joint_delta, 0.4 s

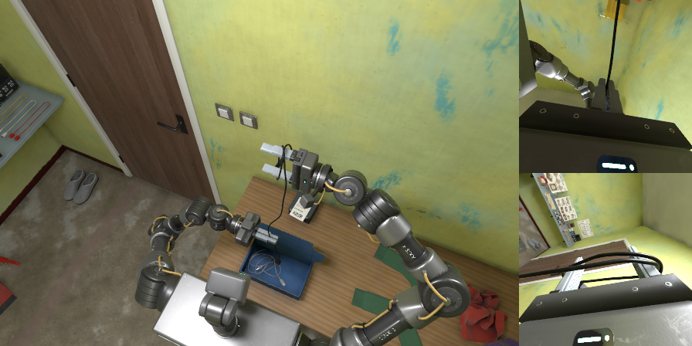R joints 135 34 -84 99 -6 25 -134, 400 27 1024, 0 100 -1, 0 1 100, 79. L joints 39 31 -29 137 -49 3 79, 375 6 581, 0 -100 0, 100 0 0, 3. Torso joints 935. Base. Camera -61 -196 1793, 46 25 -85, 41 -91 -5

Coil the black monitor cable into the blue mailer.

R500499500499500500500501 L499501501500501501500497
